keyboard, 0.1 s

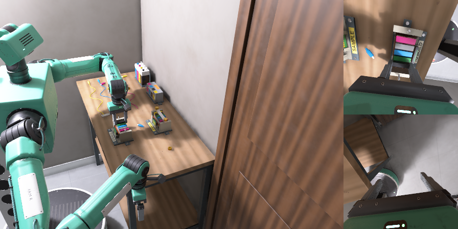R -102 929 715, 0 100 0, 26 0 -97, 110. L -242 893 1211, 0 100 1, -91 0 -42, 45. Base. Camera 961, 2 57 82, 100 -3 0

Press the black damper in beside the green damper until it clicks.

L> f1 x10
